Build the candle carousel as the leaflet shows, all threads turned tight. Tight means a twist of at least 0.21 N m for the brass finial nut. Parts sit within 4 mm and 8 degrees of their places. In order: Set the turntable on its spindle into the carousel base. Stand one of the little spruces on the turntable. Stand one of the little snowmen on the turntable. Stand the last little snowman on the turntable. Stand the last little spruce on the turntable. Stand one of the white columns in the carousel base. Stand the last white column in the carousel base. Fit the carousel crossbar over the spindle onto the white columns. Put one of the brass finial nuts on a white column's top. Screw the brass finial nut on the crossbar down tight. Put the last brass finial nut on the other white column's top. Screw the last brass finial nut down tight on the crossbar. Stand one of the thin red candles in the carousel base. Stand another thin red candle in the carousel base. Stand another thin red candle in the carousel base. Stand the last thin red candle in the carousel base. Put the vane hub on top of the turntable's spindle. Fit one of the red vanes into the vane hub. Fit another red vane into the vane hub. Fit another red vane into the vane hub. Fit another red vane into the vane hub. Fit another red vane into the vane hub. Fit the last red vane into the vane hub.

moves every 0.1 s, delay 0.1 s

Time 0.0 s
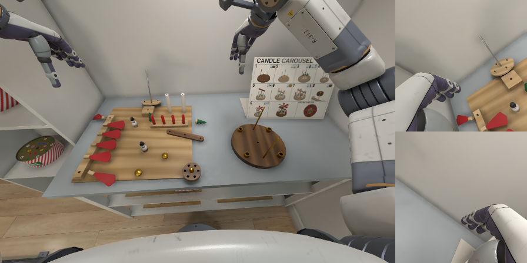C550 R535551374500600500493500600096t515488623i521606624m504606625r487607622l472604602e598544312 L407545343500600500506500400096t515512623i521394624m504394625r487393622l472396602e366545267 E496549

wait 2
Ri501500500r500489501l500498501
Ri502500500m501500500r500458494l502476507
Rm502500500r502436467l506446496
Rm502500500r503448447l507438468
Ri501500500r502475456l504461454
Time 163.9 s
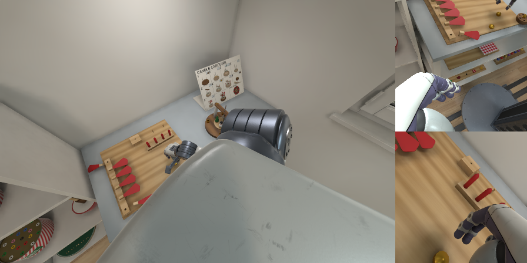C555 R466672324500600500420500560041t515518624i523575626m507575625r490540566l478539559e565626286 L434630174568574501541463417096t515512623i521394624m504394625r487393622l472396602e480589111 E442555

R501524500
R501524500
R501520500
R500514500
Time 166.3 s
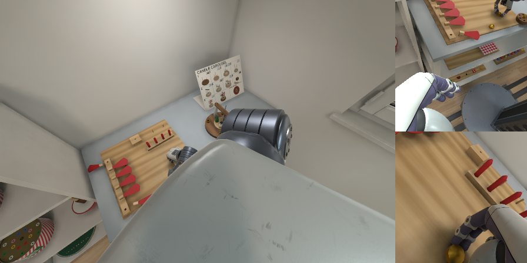C555 R466684324500600500420500560022t514526624i524562625m507563625r490540562l479540556e564627284 L434630174568574501541463417096t515512623i521394624m504394625r487393622l472396602e480589111 E442555

Rt501507499m499497499r500501498l500501498
R500495501t502508499
R499485502r500501498
R499477511500498501500i499495499r500501498l500501499
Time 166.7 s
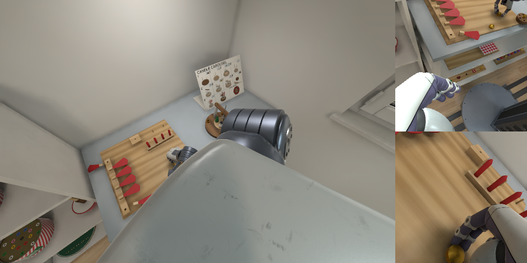C555 R466684324500600500420500560022t514526624i524562625m506563625r490541560l478540554e564627284 L434630174568574501541463417096t515512623i521394624m504394625r487393622l472396602e480589111 E442555

R498474524499496500500t501508498
R499473539499493500500r500501499
R502471551500490500500i499494498r500501499l501500499
R508471557500487500500
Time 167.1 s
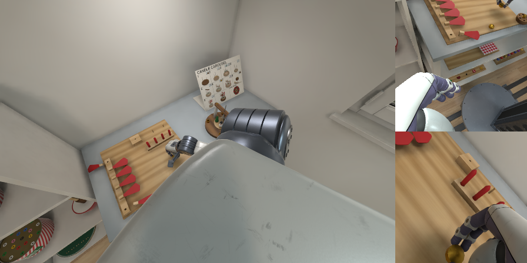C555 R466674333500600500417500556021t515526624i524563626m506563625r490541558l478541553e565625296 L434630174568574501541463417096t515512623i521394624m504394625r487393622l472396602e480589112 E442555

R514472558500485500500t500508498
R521473556500484500500t501509498
R527473555500483500500r500501499
R532474552499482500500l500500499e520440544
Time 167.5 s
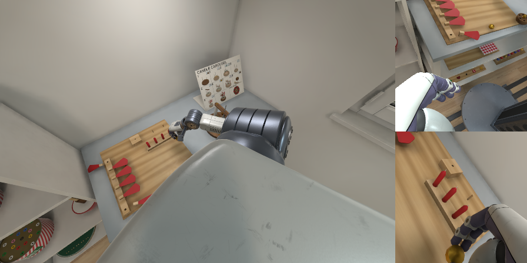C555 R471662357500600500407500537021t514526624i524562625m506563625r490542557l479541552e572609323 L434630174568573501541463417096t515512623i521394624m504394625r487393622l472396602e480589111 E442555

R537475549499481500500e516447531
R541477546500481500500e512462517
R544478544500480500500e508478507
R548479541500480500500e504489503
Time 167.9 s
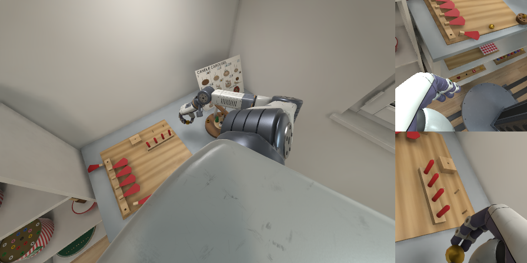C555 R486652378501600500401501512021t515526624i524562625m506563625r490543556l478541551e579588337 L434630174568574501541463417096t515512623i521394624m504394625r487393622l472396602e480589111 E442555

R550481538500481500500e502492503
R552484536500483500500e499492506
R555486536500484500500e496491509
R552488535500486499500e492489513
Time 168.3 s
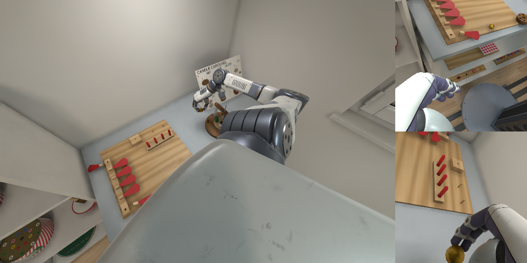C555 R506644394500600501401500486021t515526624i524562625m506563625r490543556l478541551e580584338 L434630174568574501541463417096t515512623i521394624m504394625r487393622l472396602e480589111 E442555

R549491534500489499500e489486517
R539494529500492499500
R528498523500495499500
R516499515500497499500
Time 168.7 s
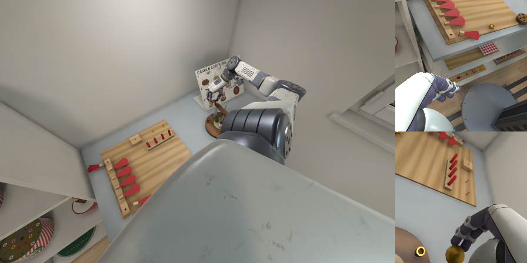C555 R526640408499600501405499470021t515526624i524562625m506563625r490543556l478541551e576579344 L434630174568574501541463417096t515512623i521394624m504394625r487393622l472396602e480589111 E442555

hold
R501500501
hold
hold
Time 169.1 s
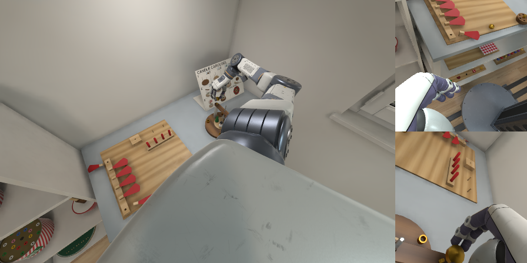C555 R530639412500600501405500468021t515526624i524562625m506563625r490543556l478541551e573578347 L434630174568574501541463417096t515512623i521394624m504394625r487393622l472396602e480589111 E442555

R501506501500500499500t501509498i498493498m501497499r499500499l500501500
R501510501
R501511501
R500510500
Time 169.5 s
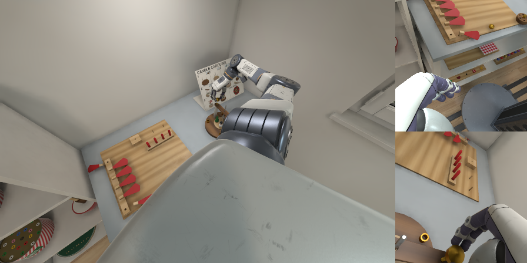C555 R530641412501600501405501468021t514526624i524562625m507563625r490543556l478542551e572578347 L434630174568574501541463417096t515512623i521394624m504394625r487393622l472396602e480589111 E442555

R500510500
R500510500499500500500
R500508500
R500506500500500500500
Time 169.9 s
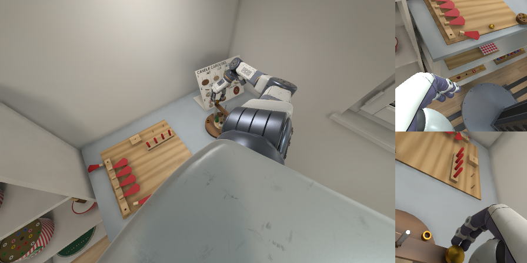C555 R530646412501600500405501468021t514526624i523562625m507563625r490543556l478542551e571580348 L434630174568574501541463417096t515512623i521394624m504394625r487393622l472396602e480589111 E442555

R500504500
hold
hold
hold
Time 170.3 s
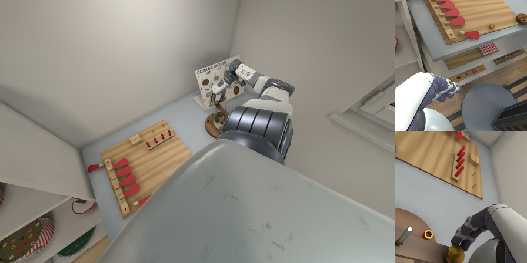C555 R531647412501600500405501468021t514526624i523562625m507563625r490543556l478542551e570581348 L434630174568574501541463417096t515512623i521394624m504394625r487393622l472396602e480589111 E442555

R500501500
R500502500500503500500
R500502500500516500500
R500501500500531500500e527502478
R501501501501542500500
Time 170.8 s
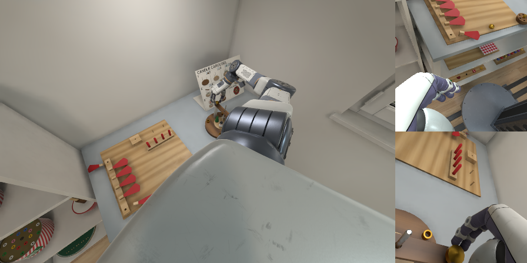C555 R530648412501600500402501482021t514526624i523562625m507562625r489543556l478542551e576582343 L434630174568574501541463417096t515512623i521394624m504394625r487393622l472396602e480589111 E442555

R501501501501547500500
R501501501500549500500
R501501501500547500500
R500501501501544500500e514511475
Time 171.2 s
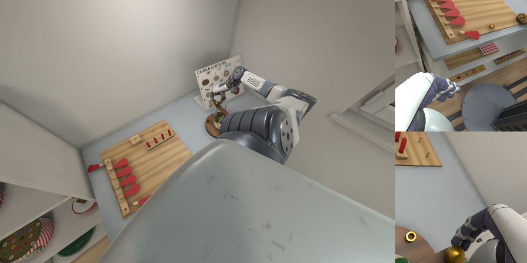C555 R530648413501600500407501537021t514526624i523562625m507563625r489543556l478542551e585583334 L434630174568574501541463417096t515512623i521394624m504394625r487393622l472396602e480589112 E442555

R501501501501543500500e502532474
R501501501500543501500e495536478
R501501501500546500500
R501501501500547500500
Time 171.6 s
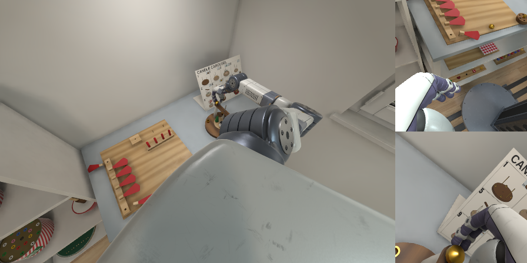C555 R531647413501600499446501584021t514526624i523562625m507563625r489543556l478542551e587591324 L434630174568574501541463417096t515512623i521394624m504394625r487393622l472396602e480589112 E442555

R501501501500550500500t503509498m499498499
R501501501500551499500
R501501501500551499500
R501501500500552499500
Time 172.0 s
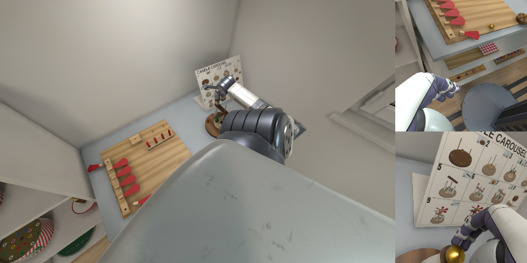C555 R531648413500600499512501599021t514526624i523562625m506563625r489543556l478542551e579602323 L434630174568574501541463417096t515512623i521394624m504394625r487393622l472396602e480589112 E442555

R501501500500552499500
R501501500500551499500
R501501500500552500500
R501501500499551500500e451505524
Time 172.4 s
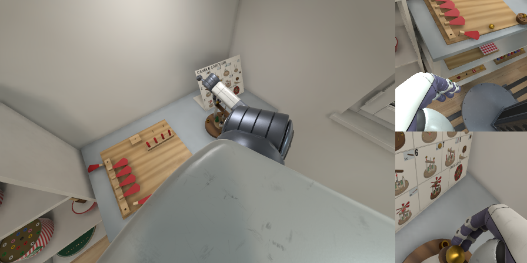C555 R531648413499600500581501559021t514525624i523561625m506563625r489543556l478542551e557612332 L434630174568574501541463417096t515512623i521394624m504394625r487393622l472396602e480589111 E442555

R500500500499539499500
R500500500499519499500
hold
hold
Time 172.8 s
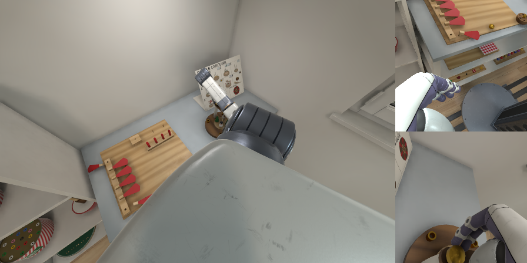C555 R532648412500600500598500518021t513526624i523562625m506563625r489543556l478542551e548612336 L434630174568574501541463417096t515512623i521394624m504394625r487393622l472396602e480589111 E442555

hold
Rt503507499i500496499
Rt501502500i500499500m500499500
Rt500499500i500501500m500501500
Rt500497500i499503500m500504500
Rt500495500i499505500m500506500
